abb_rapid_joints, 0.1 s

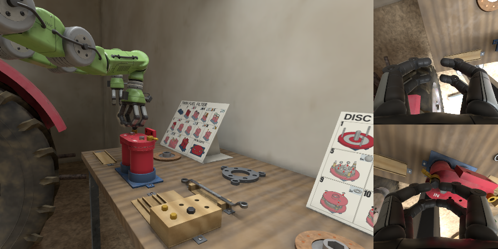R joints -36 19 44 34 134 132 -123, 480 102 973, -13 -5 -99, 36 -93 0, 11, tips 18 -14 131, 18 13 131, -18 6 130, -18 -6 130. L joints 30 16 51 41 52 -137 98, 529 458 1032, 0 0 -100, -24 -97 0, 15, tips 19 15 131, 18 -16 131, -18 -15 131, -18 16 131. Torso joints 837. Base. Camera 195 -734 1109, 54 83 -14, 84 -54 2
T_ROB_R: MoveAbsJ [-35.8,19.4,43.8,33.8,133.9,132.0,-122.9], vmax, fine, tool0;
T_ROB_R: g_MoveTo 10.9;
T_ROB_R: Set_thumb [18.1,-14.0,131.0];
T_ROB_R: Set_index [18.4,12.9,131.3];
T_ROB_R: Set_middle [-18.4,5.9,129.9];
T_ROB_R: Set_ring [-18.4,-5.7,130.0];
T_ROB_L: MoveAbsJ [30.2,15.9,50.9,40.6,52.0,-137.3,98.2], vmax, fine, tool0;
T_ROB_L: g_MoveTo 15.0;
T_ROB_L: Set_thumb [18.7,15.5,130.7];
T_ROB_L: Set_index [18.4,-15.5,131.0];
T_ROB_L: Set_middle [-18.4,-15.4,130.6];
T_ROB_L: Set_ring [-18.4,15.7,130.8];
Set_torso [837.3];
Set_base [0.0,0.0,0.0];

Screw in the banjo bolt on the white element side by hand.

T_ROB_R: MoveAbsJ [-34.9,19.7,38.7,41.0,137.0,132.6,-93.4], vmax, fine, tool0;
T_ROB_R: g_MoveTo 0.0;
T_ROB_R: Set_thumb [18.2,-6.0,126.9];
T_ROB_R: Set_index [18.4,0.0,124.2];
T_ROB_R: Set_middle [-18.4,-3.1,124.8];
T_ROB_R: Set_ring [-18.4,3.3,124.9];
T_ROB_L: MoveAbsJ [30.1,16.0,50.8,40.5,52.0,-137.3,98.2], vmax, fine, tool0;
T_ROB_L: g_MoveTo 15.1;
T_ROB_L: Set_thumb [18.7,15.9,130.7];
T_ROB_L: Set_index [18.4,-15.6,130.9];
T_ROB_L: Set_middle [-18.4,-14.7,130.6];
T_ROB_L: Set_ring [-18.4,15.8,130.8];
Set_base [0.2,-0.1,0.0];
